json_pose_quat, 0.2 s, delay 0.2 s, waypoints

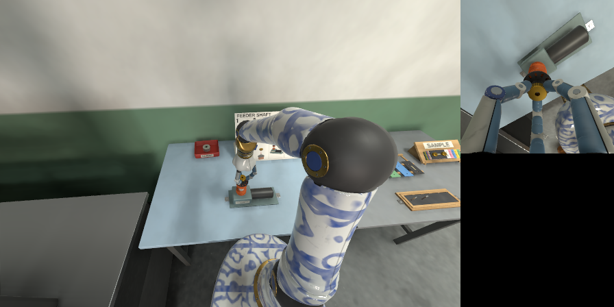R 427 103 185, 0 1 -100, -88 -48 -1, 25, tips 0 -19 146, 17 10 146, -19 11 146. Base. Camera 21 152 744, 70 1 -71, 1 -100 0
{"arm": {"position": [0.427, 0.103, 0.185], "rotation": [0.003, -0.861, 0.509, 0.001], "gripper": 0.025, "thumb": [0.000, -0.019, 0.146], "index": [0.017, 0.010, 0.146], "middle": [-0.019, 0.011, 0.146]}, "base": [0.000, 0.000, 0.000]}

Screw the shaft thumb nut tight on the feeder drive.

{"arm": {"position": [0.427, 0.104, 0.185], "rotation": [0.003, -0.871, 0.491, 0.001], "gripper": 0.029, "thumb": [0.000, -0.022, 0.147], "index": [0.020, 0.011, 0.147], "middle": [-0.022, 0.012, 0.147]}}
